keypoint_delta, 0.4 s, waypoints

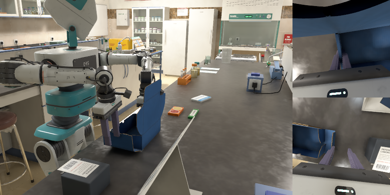R -133 443 901, 6 99 12, -40 14 -90, 55. L 0 525 1219, 0 100 0, -41 0 -91, 9. Base. Camera 544, 0 29 96, 100 0 0

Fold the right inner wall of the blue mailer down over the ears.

R529470565502499506498501498 L499504499502500505498500497 B500500500
